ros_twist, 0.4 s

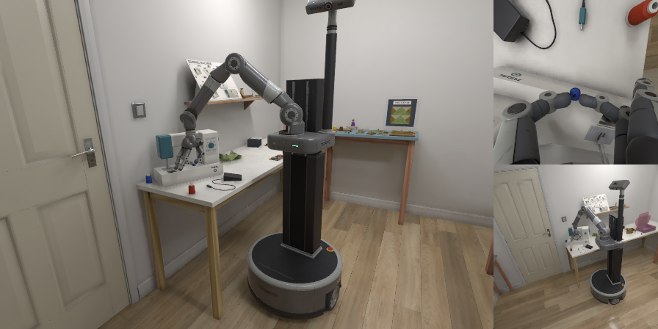R 353 -489 115, -1 0 -100, 100 -8 -1, 12, tips 0 -20 158, 30 110 169, 0 16 160, -30 100 174. Base. Camera 1329 750 533, -74 -62 -27, -64 77 -3

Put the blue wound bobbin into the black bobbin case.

twist: {linear: {x: 0.157, y: -0.153, z: 0.033}, angular: {x: 0.00, y: 0.00, z: -0.39}}
gripper: {position: 0.000}
thumb: {thumb_x: 0.000, thumb_y: 0.000, thumb_z: 0.000}
index: {index_x: 0.000, index_y: 0.000, index_z: 0.000}
middle: {middle_x: 0.000, middle_y: 0.000, middle_z: 0.000}
ring: {ring_x: 0.000, ring_y: 0.000, ring_z: 0.000}
cmd_vel: {linear: {x: 0.000, y: 0.000}, angular: {z: 0.000}}
